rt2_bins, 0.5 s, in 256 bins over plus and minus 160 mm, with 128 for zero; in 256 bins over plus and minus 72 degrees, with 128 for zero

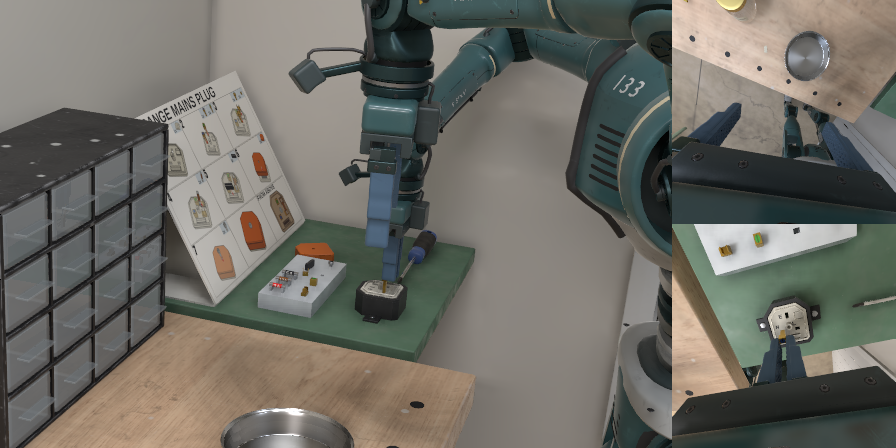R 375 -270 71, 1 0 -100, -18 -98 0, 8. L 364 262 341, 0 0 -100, 0 -100 0, 110. Base. Camera 304 1292 694, 10 -94 -34, -99 -13 7

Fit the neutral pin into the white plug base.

0 128 128 122 128 128 128 255 128 128 128 128 128 128 0 128 128 128
